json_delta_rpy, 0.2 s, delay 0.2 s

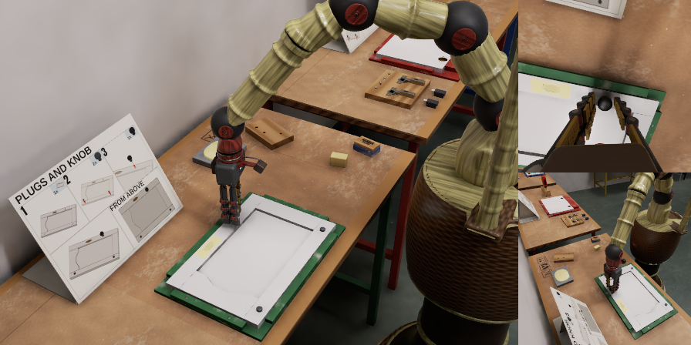R 583 305 57, -2 -1 -100, 29 -96 1, 38. Base. Camera -229 1390 1189, 45 -67 -60, -83 -55 -1

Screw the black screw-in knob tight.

{"arm": {"position": {"x": -0.7, "y": -0.3, "z": 0.1}, "rotation": {"roll": 0.0, "pitch": -0.1, "yaw": 23.8}}}
